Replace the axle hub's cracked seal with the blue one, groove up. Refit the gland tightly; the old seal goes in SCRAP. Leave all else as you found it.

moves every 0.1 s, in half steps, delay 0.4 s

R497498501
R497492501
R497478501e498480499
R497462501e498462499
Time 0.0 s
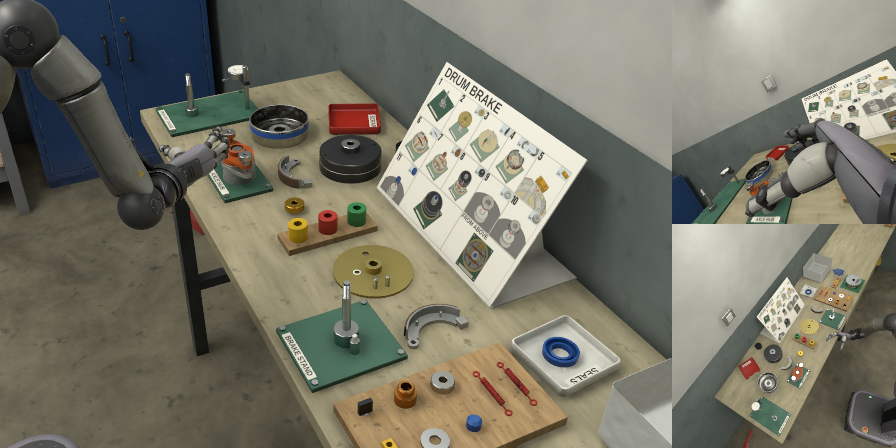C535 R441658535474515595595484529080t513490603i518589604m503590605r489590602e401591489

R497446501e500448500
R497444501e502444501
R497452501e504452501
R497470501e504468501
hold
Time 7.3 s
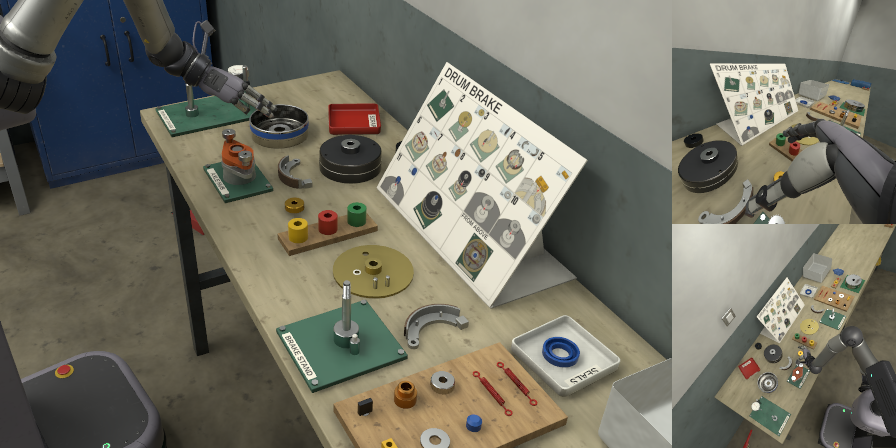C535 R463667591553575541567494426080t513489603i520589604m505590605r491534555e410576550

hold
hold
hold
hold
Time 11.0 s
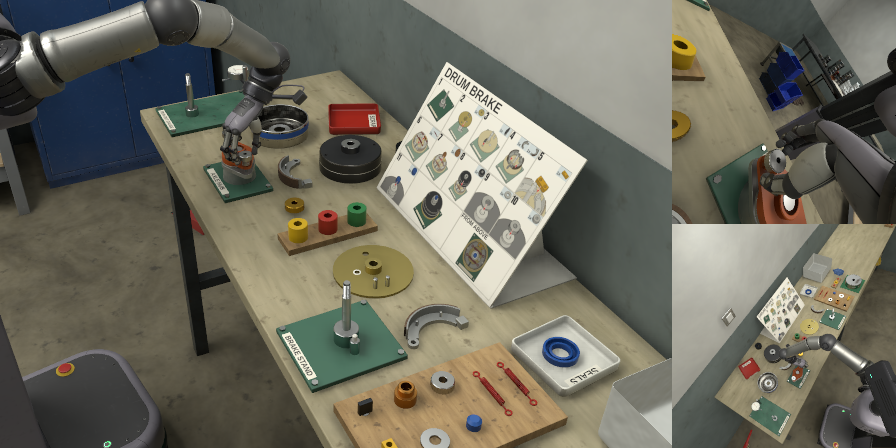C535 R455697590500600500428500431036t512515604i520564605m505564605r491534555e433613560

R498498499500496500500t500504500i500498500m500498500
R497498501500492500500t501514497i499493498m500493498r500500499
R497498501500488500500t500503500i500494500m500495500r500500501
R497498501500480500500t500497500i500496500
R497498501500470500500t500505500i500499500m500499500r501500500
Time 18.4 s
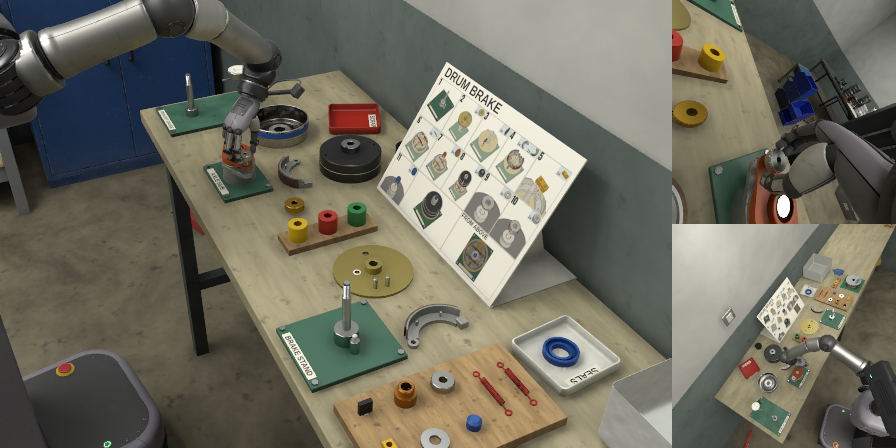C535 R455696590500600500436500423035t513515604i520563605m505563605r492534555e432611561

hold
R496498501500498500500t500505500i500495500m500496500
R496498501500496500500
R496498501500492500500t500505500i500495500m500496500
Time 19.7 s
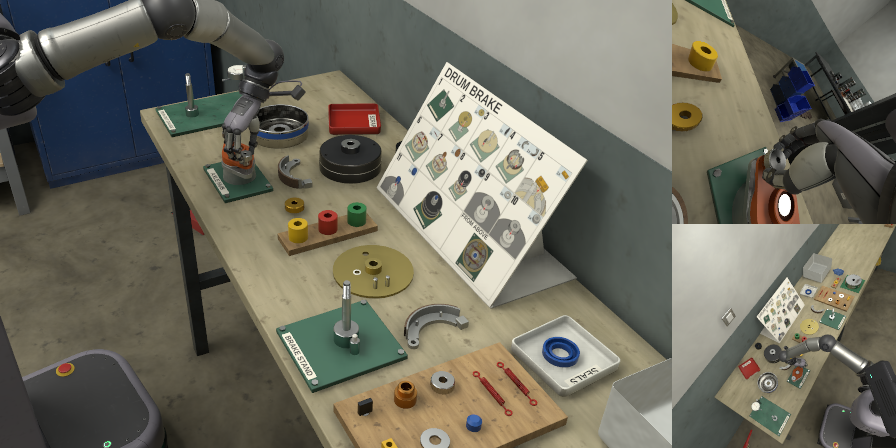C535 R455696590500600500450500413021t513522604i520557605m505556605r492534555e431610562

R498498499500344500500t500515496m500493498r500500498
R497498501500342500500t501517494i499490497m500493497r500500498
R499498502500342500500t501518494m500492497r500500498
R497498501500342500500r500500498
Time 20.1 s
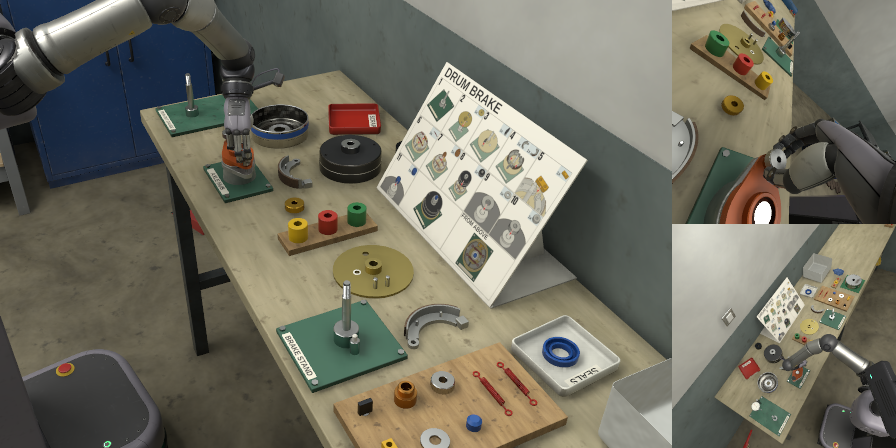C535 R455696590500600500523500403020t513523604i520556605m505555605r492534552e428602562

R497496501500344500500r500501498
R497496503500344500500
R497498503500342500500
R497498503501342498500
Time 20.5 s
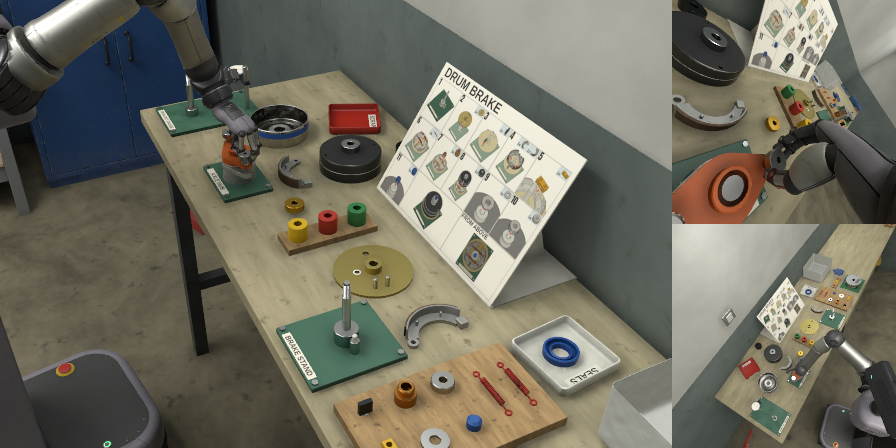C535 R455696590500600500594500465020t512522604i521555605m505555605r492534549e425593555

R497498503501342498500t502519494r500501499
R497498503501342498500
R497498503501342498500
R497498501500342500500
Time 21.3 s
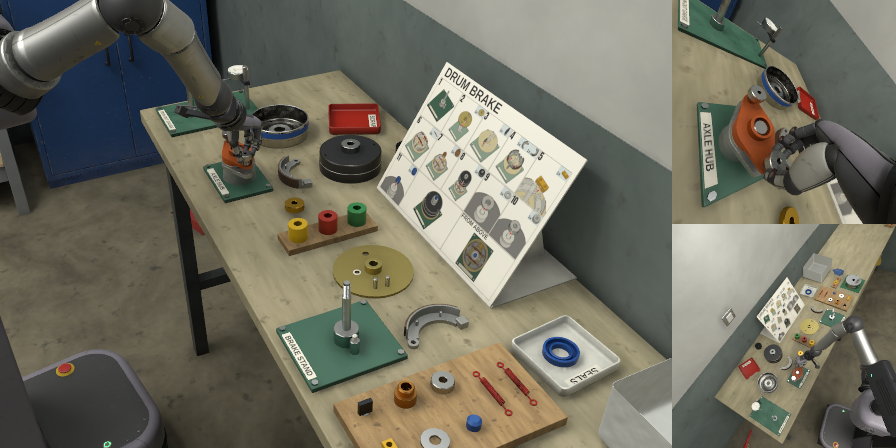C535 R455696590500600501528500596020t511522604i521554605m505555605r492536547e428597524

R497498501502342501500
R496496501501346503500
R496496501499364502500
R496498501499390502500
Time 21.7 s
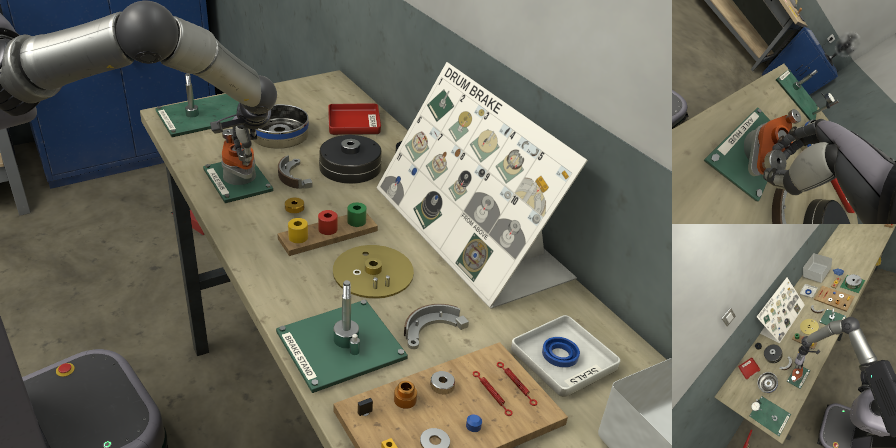C535 R455696590501600499444501583020t513522604i521555605m505554605r492536547e433607528

R496498501499428502500t500513497i498493499m501496499r500501500
hold
R496498501500486500500i498493498
hold
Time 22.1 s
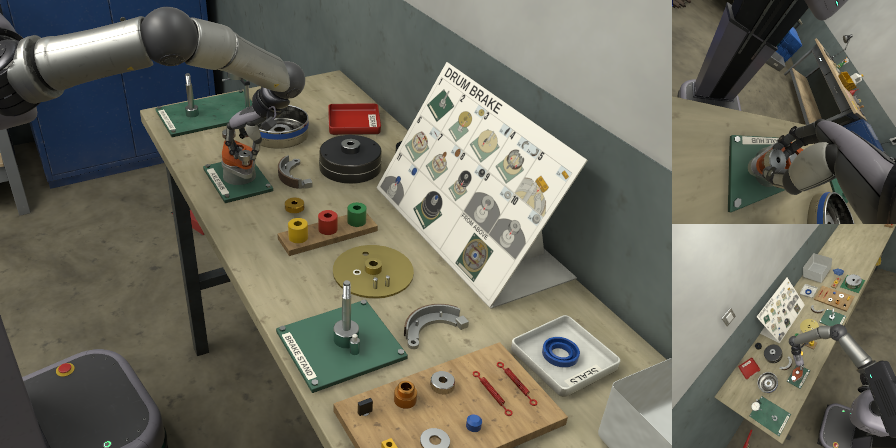C535 R455696590500600500402500519020t514522604i521555605m505554605r492536547e436613543

hold
hold
hold
hold
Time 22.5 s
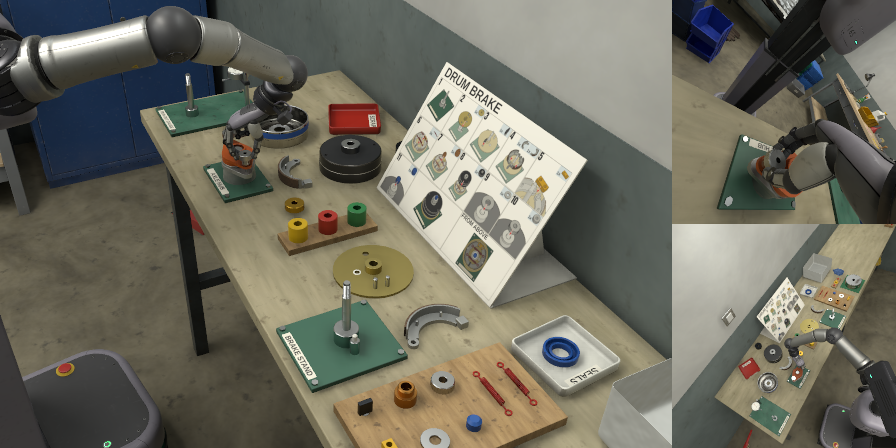C535 R455696590500600500400500503021t514522605i520555605m505555605r492537547e436614546

R496498501
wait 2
R496498499500508500500t499511497i499495499m500497499
R496498499500518500500t500504500i500498500m500499500
R496498499500542500500t500499500i500501500m500501500
R496498501500566500500t501498500i500502500m500502500
R498498499500598500500t501497500i500504500m500504500
R498498499500622500500t501497500i500505500m500505500
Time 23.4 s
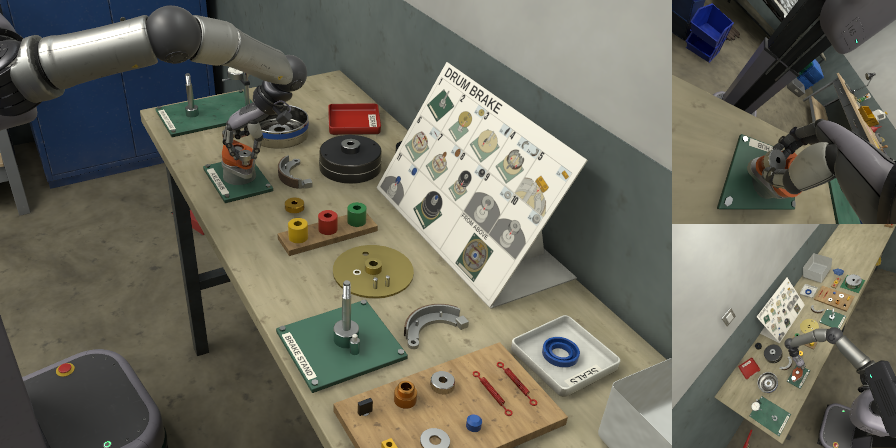C535 R455696590500600500400500508022t513520605i520555606m505555605r492537547e436614546

R498498499500638500500t500496500i500505500m500506500r500498504
R496498501500644500500t499497500i500504500r500498505
R495496503502646501500t499499500r500498506
R497496503502648501500r500499504
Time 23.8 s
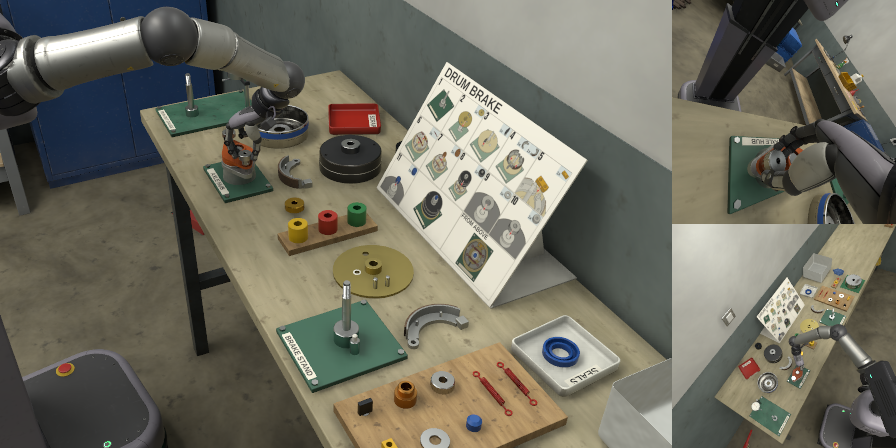C535 R455696590500600500413500550029t514517605i520559606m505559605r492537547e435611536

R499496502502648501500r500500503
R500498500500648500500r500500502
R500498500501648498500e475434551
R501498498499648497500
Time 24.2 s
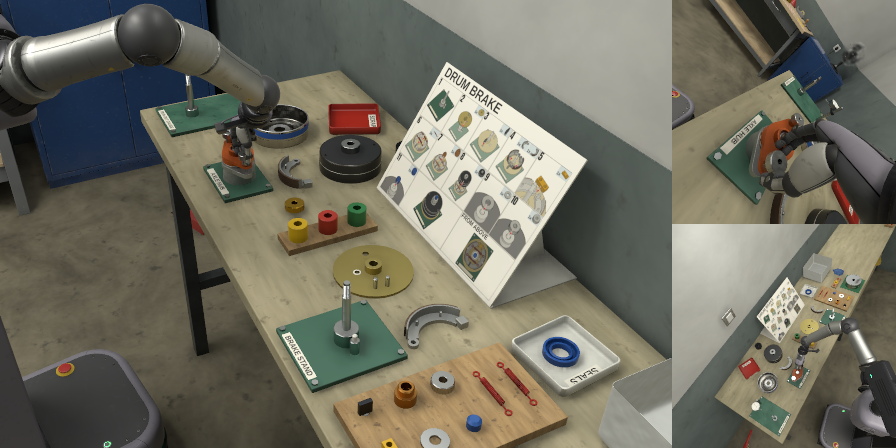C535 R455696590500600500476500597035t513515605i520563606m505563605r492534553e431604523

R501498496499648497500e482452593
R501500496498648499500
R501500498498648499500e482480618
R499500497498648499500
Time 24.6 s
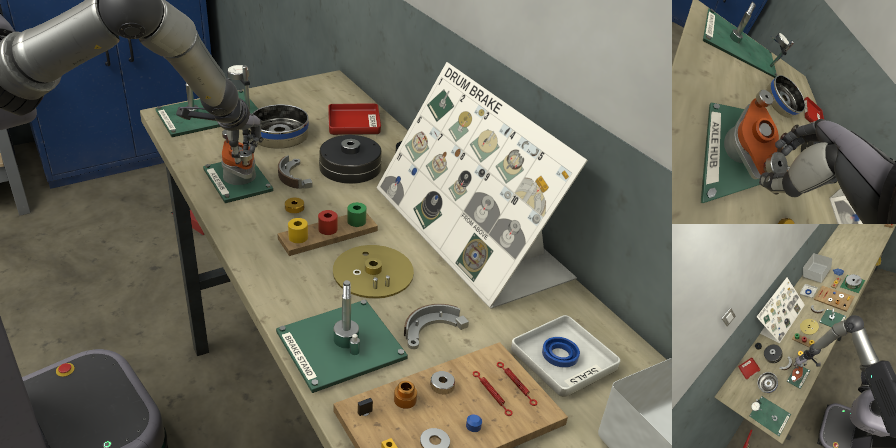C535 R455696590499600501555500584035t513515605i520563606m505563605r492534555e426593529

R498500499498648499500
R496500499498648499500
R496500501498648499500e504534573
R494500500500648500500
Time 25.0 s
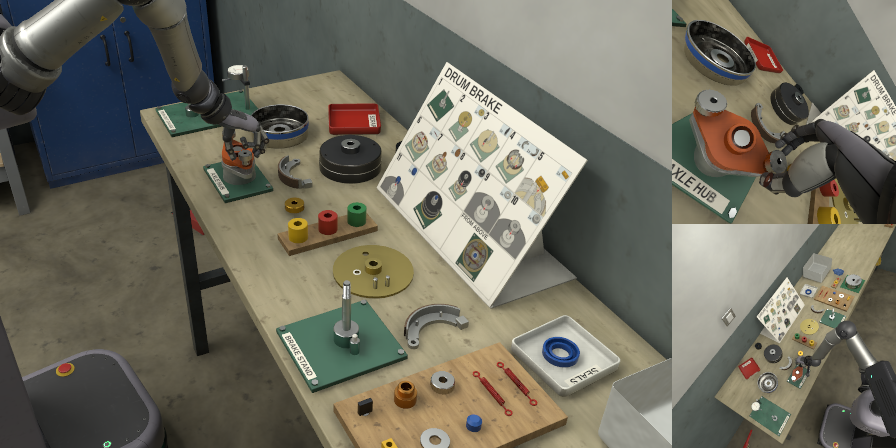C535 R455696590499600501599500517035t513515605i520563606m505563605r492534555e424588547

R494500500499648502500
R492500499499646502500
R493500502499646502500
R493498502499646502500
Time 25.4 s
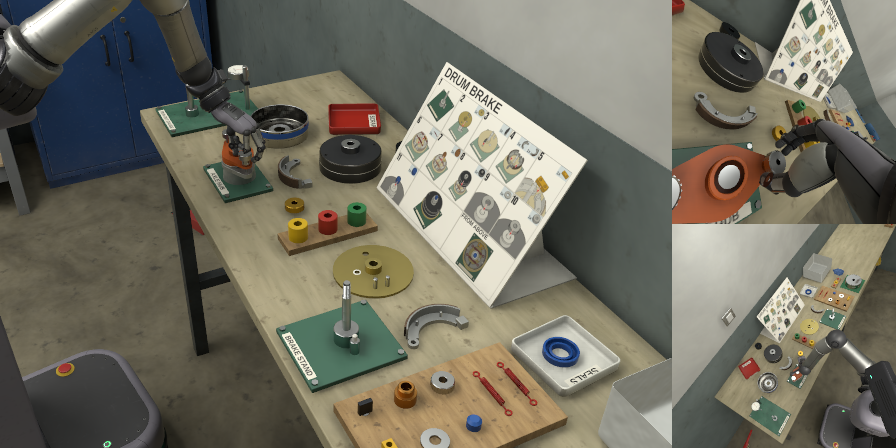C535 R456696590501600500579500439035t513515605i520563606m505563605r492534555e423593560

R496498501500648500500
R496498501502644501500
R497498501500628500500
R497498501500606500500e525540470
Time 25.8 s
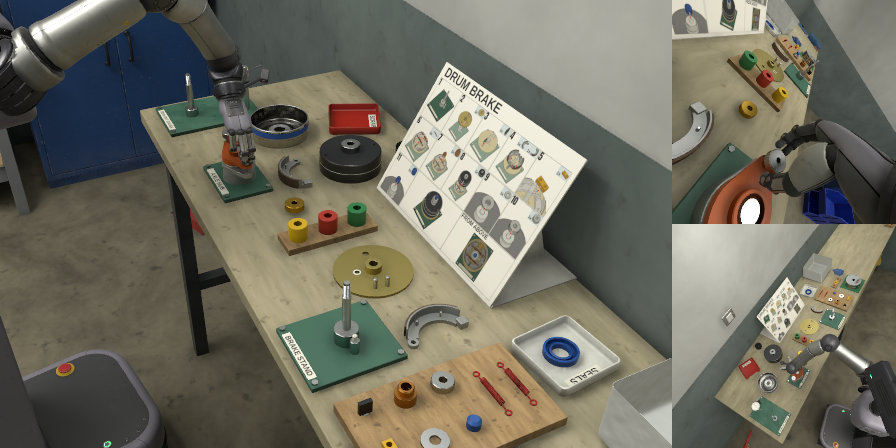C535 R455696590500600500510500400035t513515605i520563606m505563605r492534555e427602564

R497498501500568500500
R496498499500536500500
hold
hold
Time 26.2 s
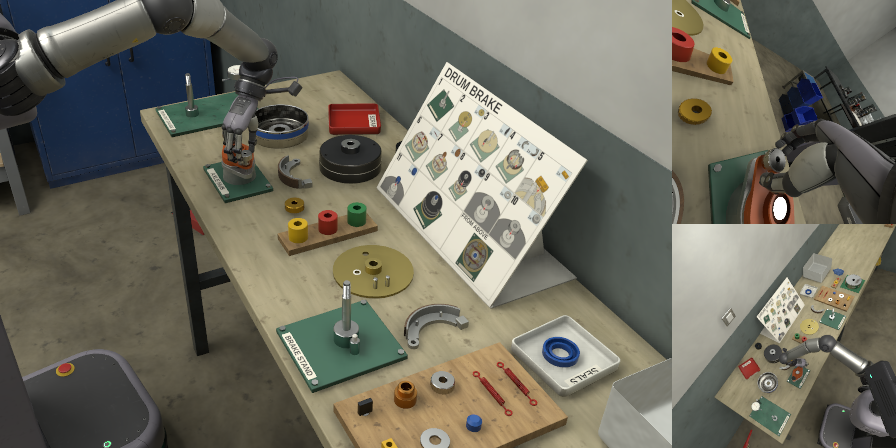C535 R455696590500600500440500420035t513515605i520563606m505563605r492534555e431610562

R497498501
hold
Rt500506500i500494500m500495500
R499500502500496500500
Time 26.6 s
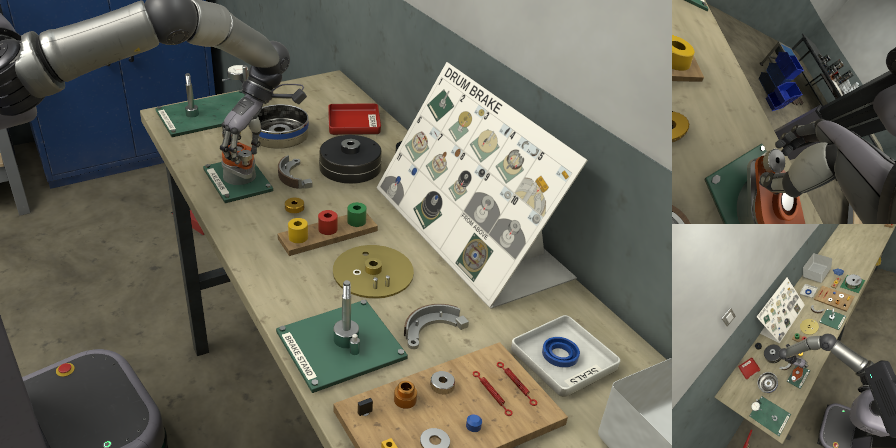C535 R455696590500600500428500430035t513515605i520563606m505563605r492534555e433612560

R499500502500494500500t500506500i500494500m500495500
R499498502500490500500t500506500i500495500m500495500
R497498501500486500500t500504499i500498500m500499500
R497498501500476500500t500510497i499494498m500497498r500500499
R497498501500460500500t501517495i498491497m500494497r500500497
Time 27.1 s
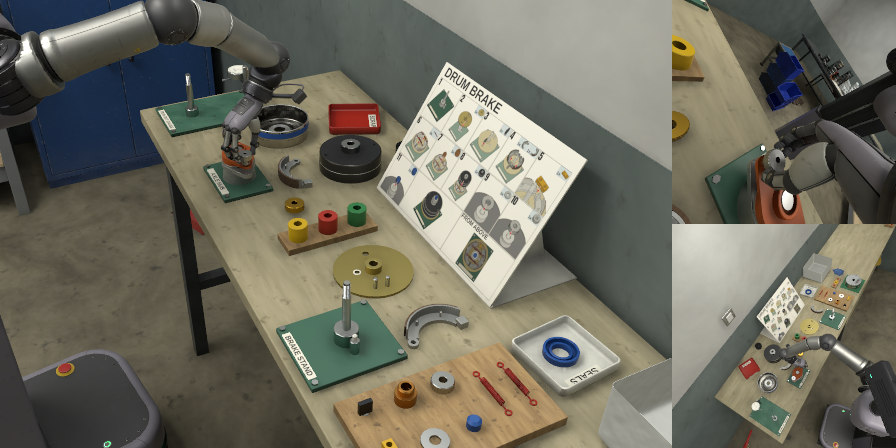C535 R455696590500600500429500429025t513520605i520558606m505558605r492534555e433612560

R497498501500438500500t501518494i498490497m500493497
R497498501500410500500t501518494i499489497m500492498
R498498499500382500500r500500498
R498496499501360498500r500500498
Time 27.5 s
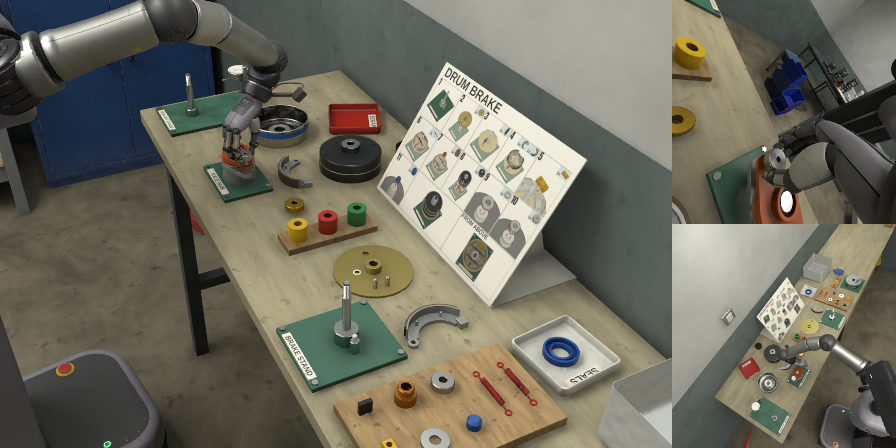C535 R455696590500600500438500422021t513523604i520557605m505556604r492534554e432612561

R498496499500348500500i498489497r500500498
R500496500500344500500e475432481
R500496500500342500500r500500498
R499496502500342500500
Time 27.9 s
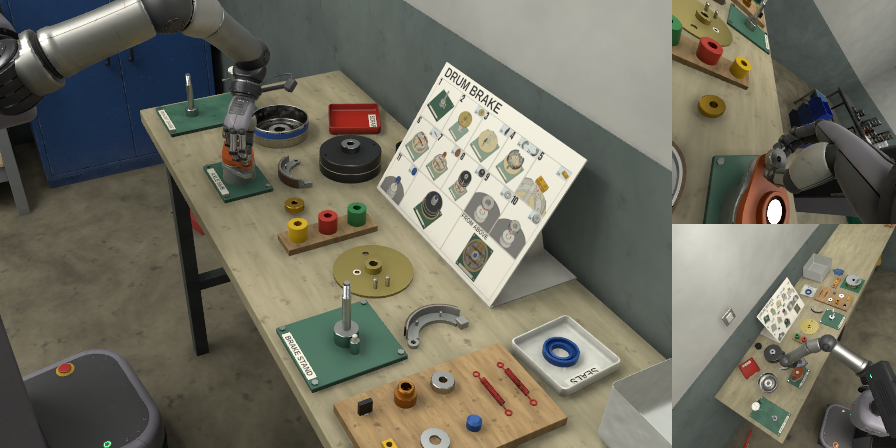C535 R455696590500600500491500400020t513523604i521556605m505556605r492534551e430606562

R499496502500342500500
R499496502500342500500r500501498
R499498502501342498500
R497498503501344498500e505486394
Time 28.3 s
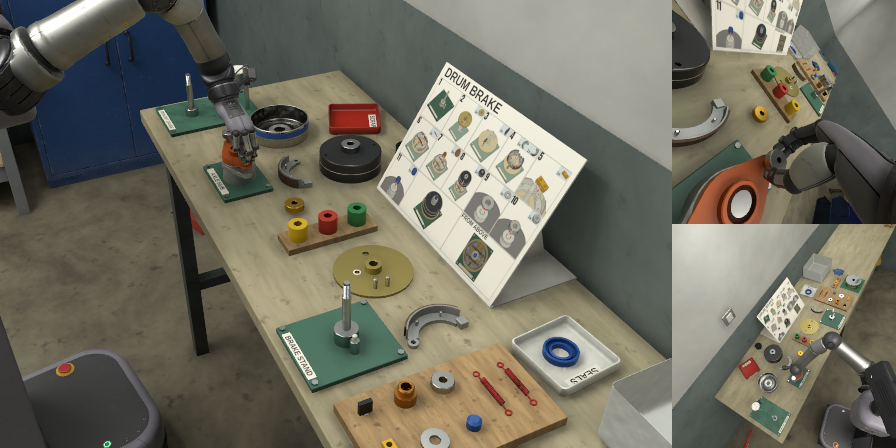C535 R455696590500600500570500429020t512522604i520556605m505555605r492534549e426596558

R497496503501344498500
R497496503500344500500i499491497r499501500
R497496503500342500500
R497498503500342500500
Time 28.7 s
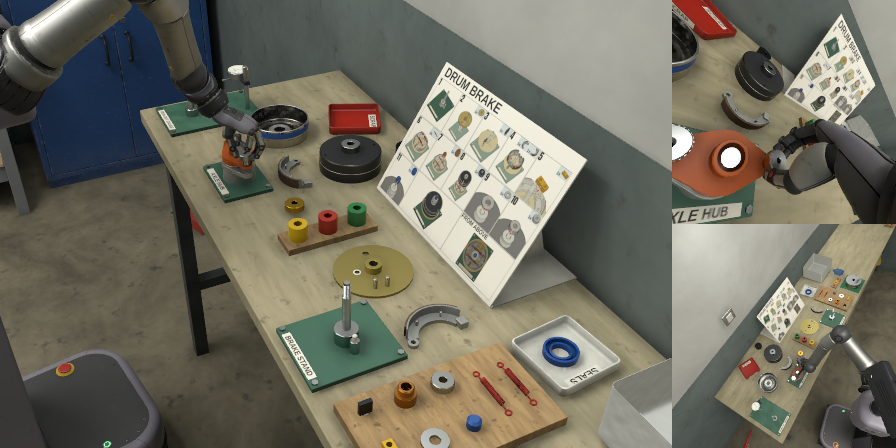C535 R455696590500600500600500508020t512522604i520555605m505555605r492535547e425590546

R497498503501340498500
R497498501501342498500e525562456
R497498501501342498500t504520494i498493498
R497496501500342500500
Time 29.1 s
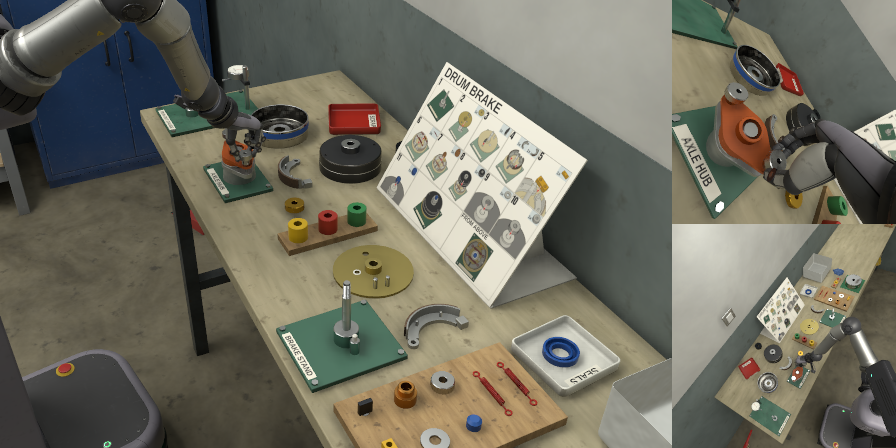C535 R455696590499600500549500587020t512522604i520554605m505555605r491536547e426593529

R497496501500342500500
R497498501500342500500
R497498501500342500500
R497498501499354502500
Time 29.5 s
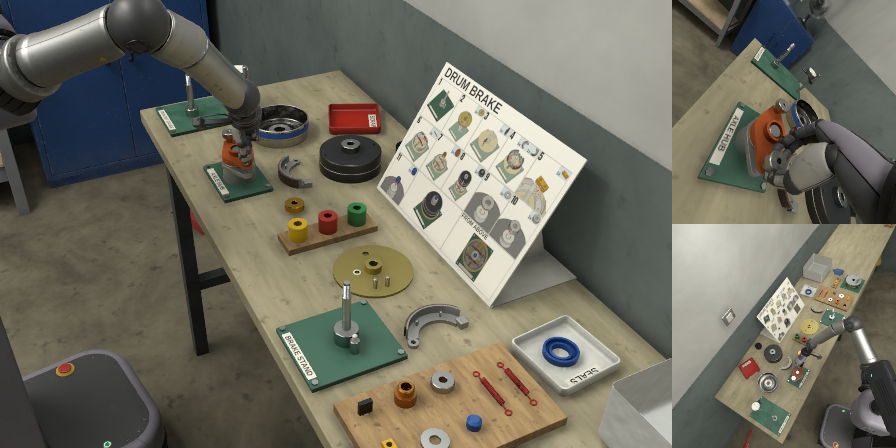C535 R455696590500600500474500597020t513521604i520554605m505554605r491536547e431603524

R497498501499376502500
R497496501499410502500
R496496501500448500500
Rt499518494i499490497
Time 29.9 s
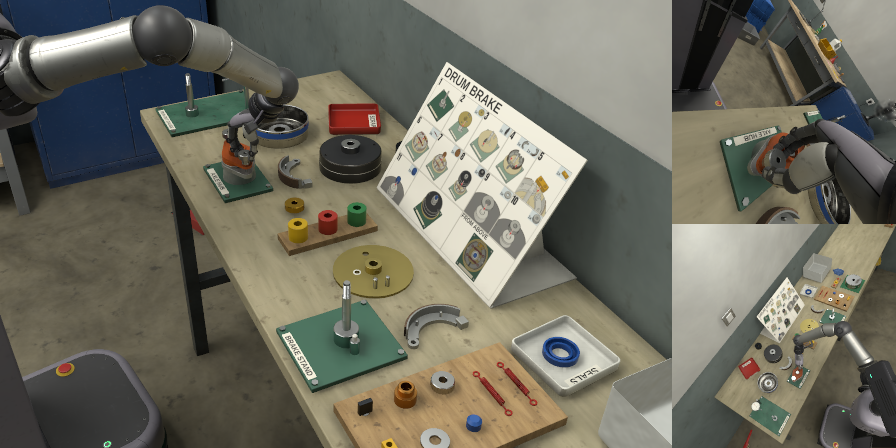C535 R455696590501600500409501542020t515522604i520556605m505555605r491536547e436611538

hold
hold
hold
R496498501500508500500t500509498i499495499m500497499
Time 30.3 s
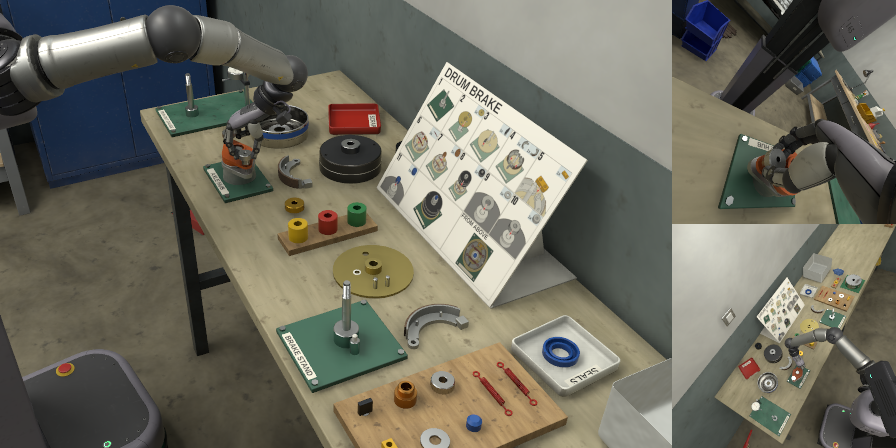C535 R455696590500600500400500504020t515523604i520556605m505555605r491536547e436614546

R497498501500518500500t501500500i499500500m500499500
R497498501500540500500t500499500i500502500m500502500
R497498501500566500500t500498500i500503500m500503500
R498498499500598500500t500497500i500504500m500504500
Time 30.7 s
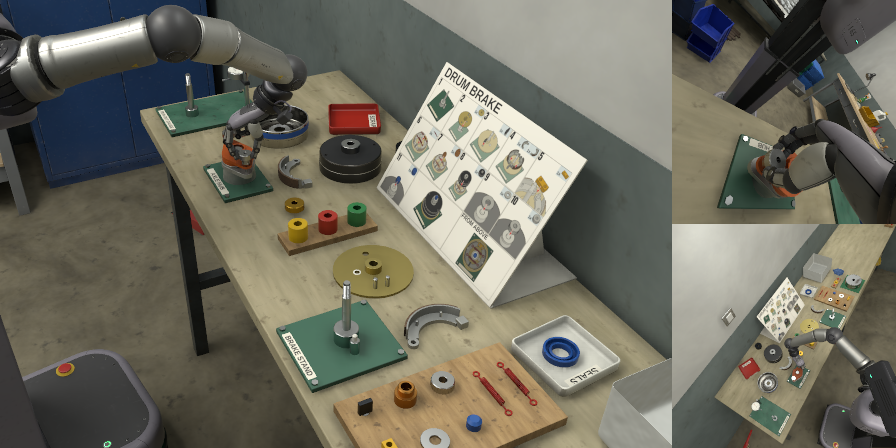C535 R455696590500600500400500504020t514522604i520556605m505555605r491536547e436614546

R496498499500622500500t500495500i500505500m500506500r500499502e488464414
R496498499500638500500r500499504
R496496501500644500500t499498500r501498505
R497496501502648501500r501499505
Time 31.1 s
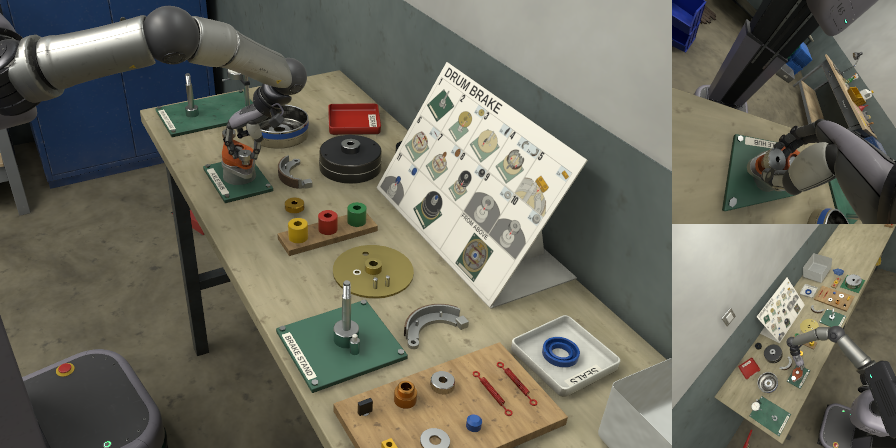C535 R455696590500600500406500534027t514519605i520559605m505558605r491536547e436612540

R497496501502648501500r500499504
R499498502502648501500
R500498500500648500500
R500498500500648500500r500500501
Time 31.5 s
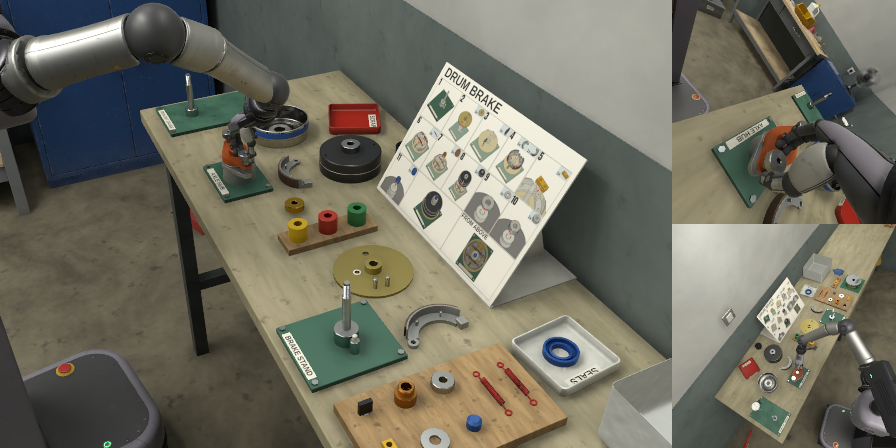C535 R455696590500600499457501590034t513515605i520563605m505563605r492534553e432605526

R501498498499648497500e480448567
R501498498499648497500
R501500496499648497500
R499500496498648499500
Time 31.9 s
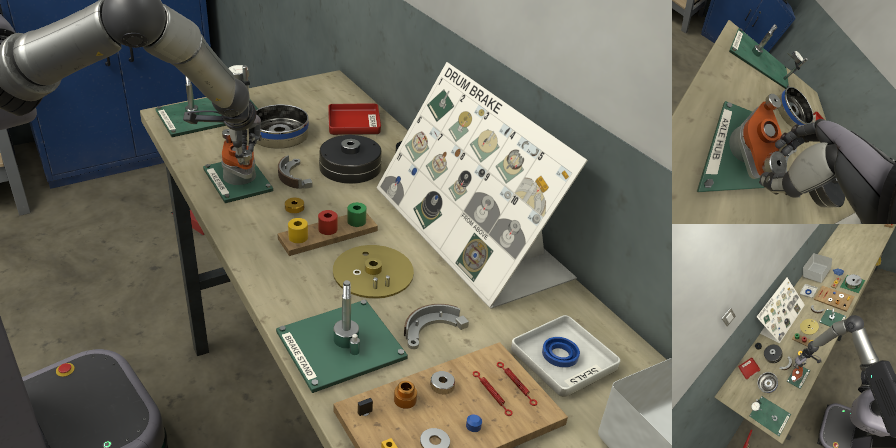C535 R455696590499600500536500593035t513515605i520563605m505563605r491533555e427595526

R499500497498648499500e487492618
R498498499498648499500
R496500501498648499500
R496500501500646500500
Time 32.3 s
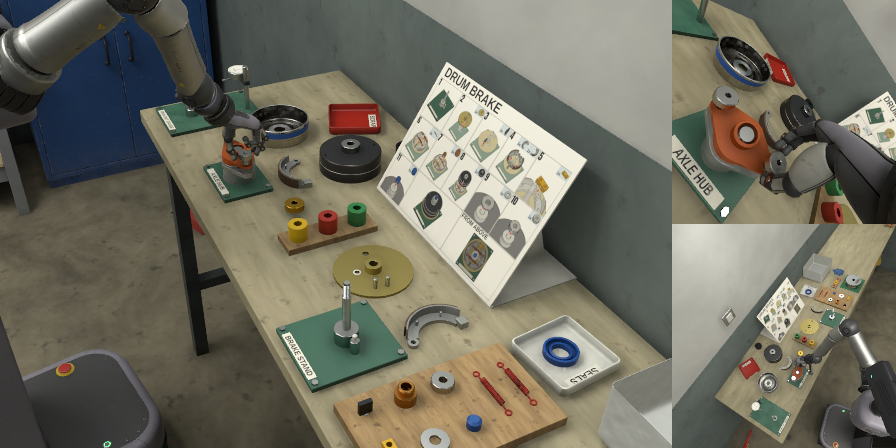C535 R456696590499600501596500527035t513515605i520563605m505563605r491533555e425589541

R494500500500646500500
R494500500499646502500
R494500500499648502500
R494500500499648502500
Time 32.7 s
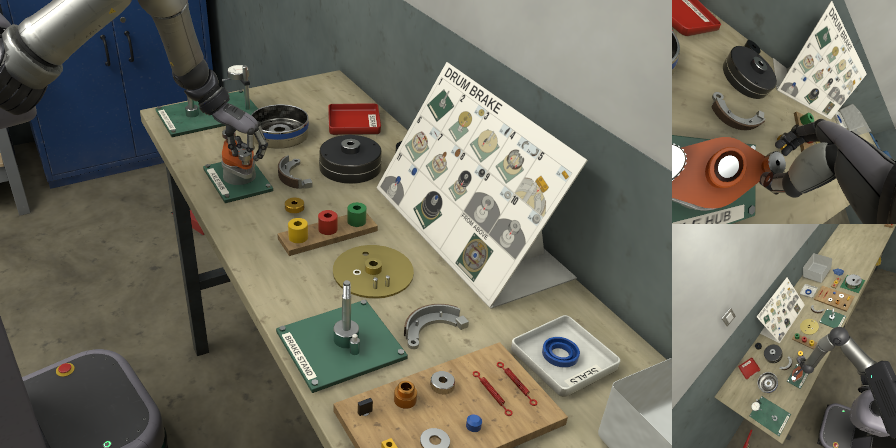C535 R456696590501600501585500448035t513515605i520563605m505563605r491533555e424591557

R493500502499648502500
R494498500501646503500
R496498501502644501500
R497498501500628500500
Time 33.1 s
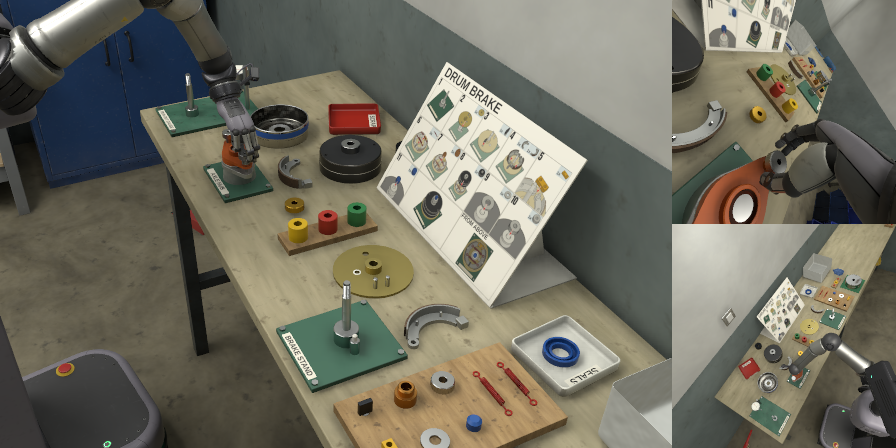C535 R456696590501600500530500405035t513515605i520563605m505563605r491533555e426600563

R497498501500606500500
R497498501500568500500
R497498501500536500500
hold
